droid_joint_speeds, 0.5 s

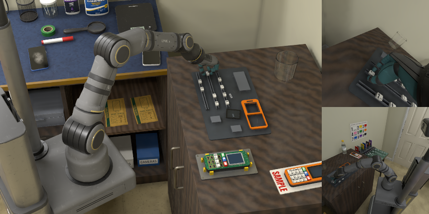R joints -29 33 -16 88 -20 27 61, 609 128 20, 7 16 -99, 91 -42 0, 8, tips 12 25 105, 13 54 105, 5 37 62. Torso joints 492. Base. Camera -300 -1044 1305, 37 61 -70, 85 -53 -1

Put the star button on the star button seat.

[0.01, 0.00, 0.00, 0.00, 0.00, 0.00, -0.01, 1.00, 0.000, 0.010, -0.001, 0.003, -0.012, -0.002, 0.000, 0.000, 0.000, 0.000, 0.000, 0.000, 0.000]
